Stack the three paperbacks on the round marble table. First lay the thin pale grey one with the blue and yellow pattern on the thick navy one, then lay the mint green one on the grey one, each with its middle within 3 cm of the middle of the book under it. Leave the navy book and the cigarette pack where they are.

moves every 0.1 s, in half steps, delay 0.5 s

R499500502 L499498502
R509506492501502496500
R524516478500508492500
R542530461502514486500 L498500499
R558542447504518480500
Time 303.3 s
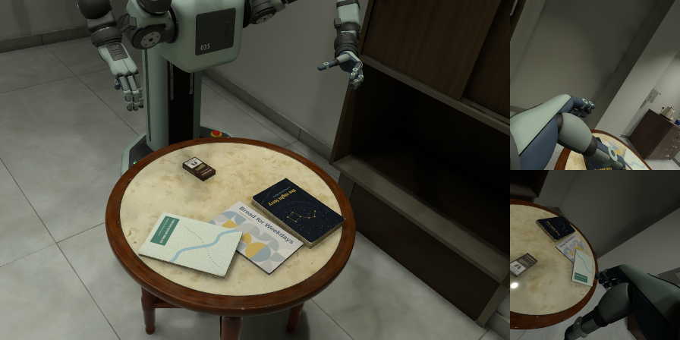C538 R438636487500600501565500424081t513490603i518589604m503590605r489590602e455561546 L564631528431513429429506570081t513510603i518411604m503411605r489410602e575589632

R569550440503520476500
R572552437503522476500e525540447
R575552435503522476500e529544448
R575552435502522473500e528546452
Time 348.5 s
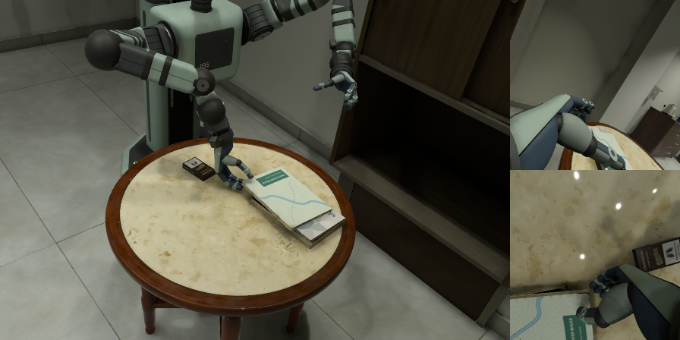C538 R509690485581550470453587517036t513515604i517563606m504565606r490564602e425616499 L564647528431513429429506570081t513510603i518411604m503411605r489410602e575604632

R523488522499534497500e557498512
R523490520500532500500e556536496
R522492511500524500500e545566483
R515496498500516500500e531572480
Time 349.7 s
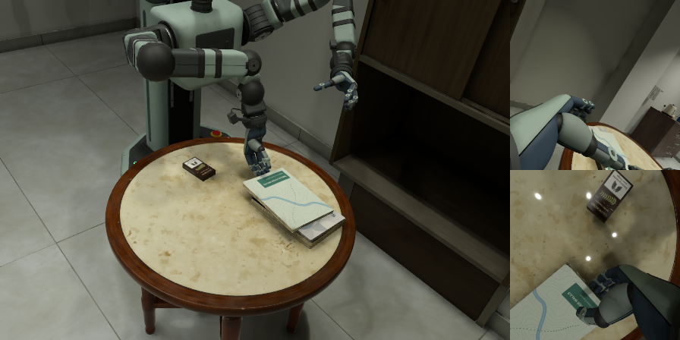C538 R522685491552550430470587540035t513515604i517563606m504563605r490564602e452620501 L564647528431513429429506570081t513510603i518411604m503411605r489410602e575604633

R494500505
R490498512m499500501
hold
R497498503
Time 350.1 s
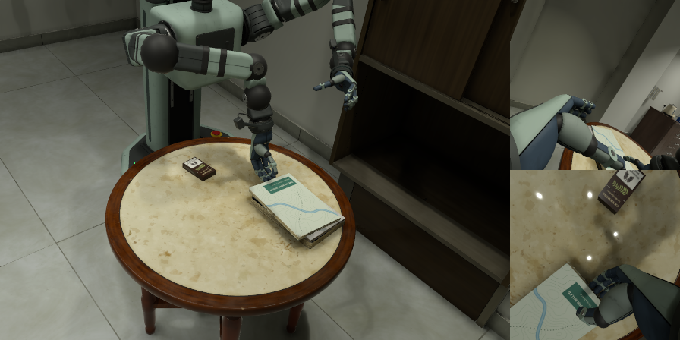C538 R526685486552550430470587540035t513515604i517563606m504563605r490564602e454616503 L564647528431513429429506570081t513510603i518411604m503411605r489410602e575604633

R497500501
hold
hold
hold
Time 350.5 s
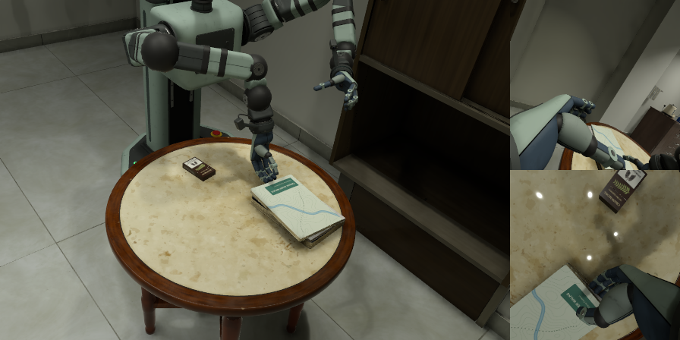C538 R526685486552550430470587540035t513515604i517563606m503563605r490564602e454616503 L564647528431513429429506570081t513510603i518411604m503411605r489410602e575604633

R497500501
hold
hold
R498500499
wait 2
R497480503t500497501i500503500m501503500r500503500
R496458507t500493501i500507500m501507500r500507500
R492436512t500490500i500510500m501510499r500510500e490454518
R489422515t500489500i500511500m500511500r500511500e484434531
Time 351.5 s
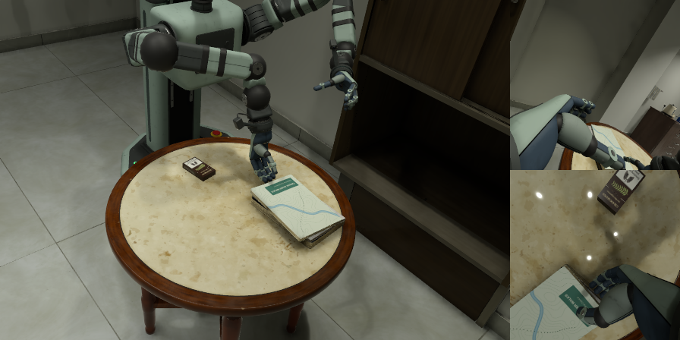C538 R525685486552550430470587540035t513515604i517563606m503563606r490564602e454616503 L564647528431513429429506570081t513510603i518411604m503411605r489410602e575604633

R486416519t500488500i500511500m500511500r500511500e481432534
R483420520t500488500i500511500m500511500r500511500e478446529
R486432519t500489499i500508500m500511499r500511500e483456528
R489452513t500491498i500509498m500510499r500510499e486464525
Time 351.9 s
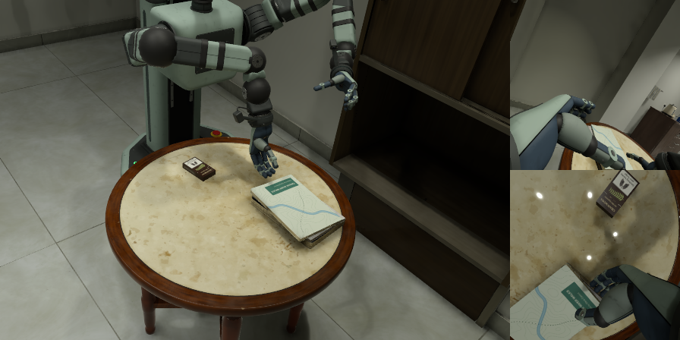C538 R525679487552550430470587540044t512511605i517568606m503568606r489568602e453613504 L564647528431513429429506570081t513510603i518411604m503411605r489410602e575604633

R495474509e493480517
R497490503i500504499e498494506
Rr500501500
hold
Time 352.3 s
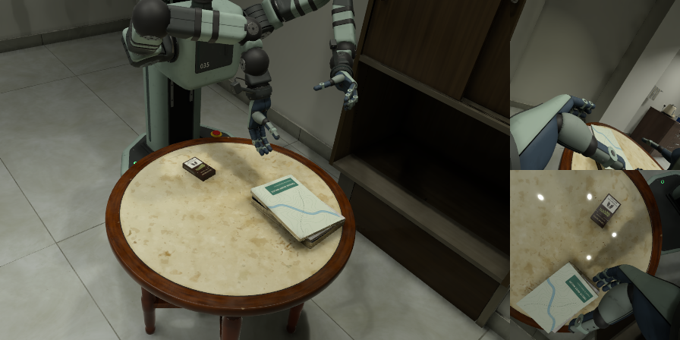C538 R522662491552550430470587540072t512497605i518582606m504581606r489582603e448600510 L564647528431513429429506570081t513510603i518411604m503411605r489410602e575604633

hold
hold
hold
hold
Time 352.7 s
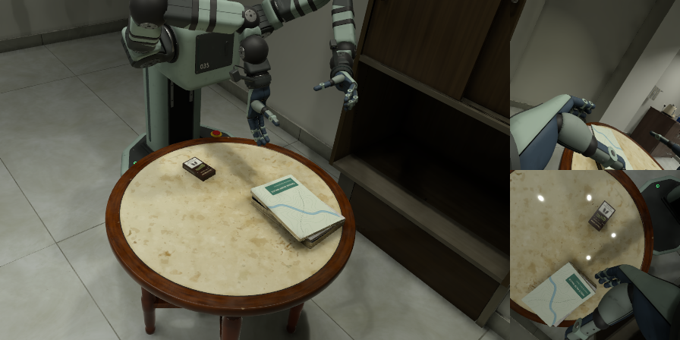C538 R521657492552550430470587540081t512490603i518589604m503589605r489590602e446595514 L564647528431513429429506570081t513510603i518411604m503411605r489410602e575604633

hold
hold
hold
hold
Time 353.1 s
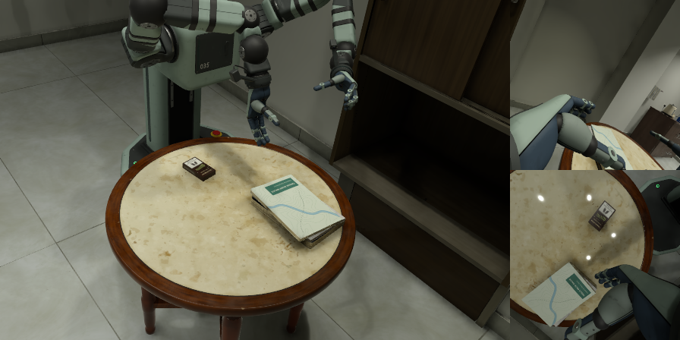C538 R521657492552550430470587540081t512490603i518589604m503589605r489590602e446595514 L564647528431513429429506570081t513510603i518411604m503411605r489410602e575604633

hold
hold
hold
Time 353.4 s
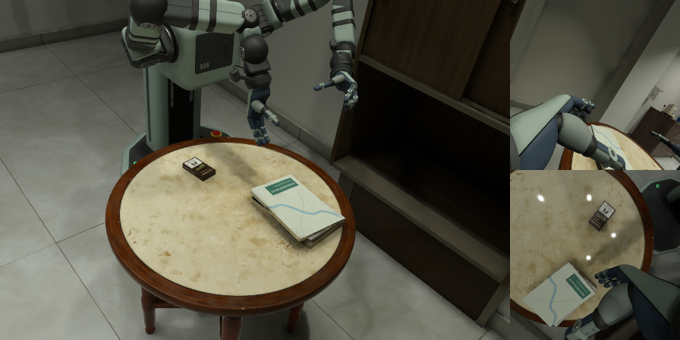C538 R521657492552550430470587540081t512490603i518589604m503589605r489590602e446595514 L564647528431513429429506570081t513510603i518411604m503411605r489410602e575604633

hold
hold
hold
hold
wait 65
done
